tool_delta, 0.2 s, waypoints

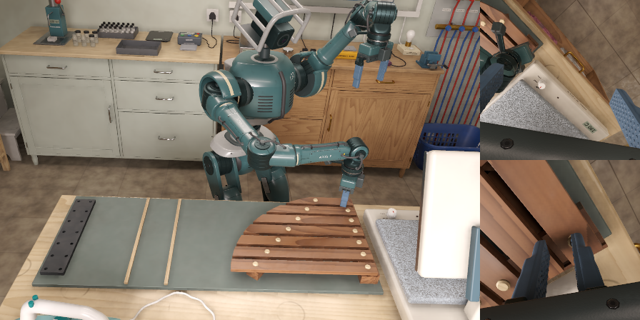R 405 882 1122, 1 100 1, 36 -1 93, 24. L 440 500 1265, 1 100 -1, 81 0 59, 110. Base. Camera 952, 3 55 84, 100 -5 0

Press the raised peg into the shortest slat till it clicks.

R500500500501500501501 L497500501500501500500 B500500500
